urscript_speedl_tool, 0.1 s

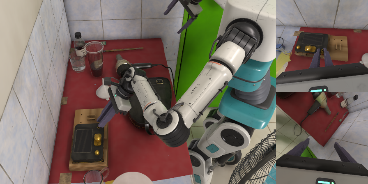R 191 758 1250, -44 86 24, -56 -48 68, 112. L -142 887 694, -55 82 -18, -31 0 95, 16. Base. Camera 982, 1 72 70, 100 -1 0

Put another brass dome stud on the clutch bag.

speedl(in_tool([0.000, 0.000, 0.000, 0.00, 0.00, 0.00]), a=5) # right
rq_move(32) # right
speedl(in_tool([0.016, -0.010, 0.017, 0.00, 0.00, 0.00]), a=5) # left
rq_move(255) # left
set_base([0.000, 0.000, 0.00])
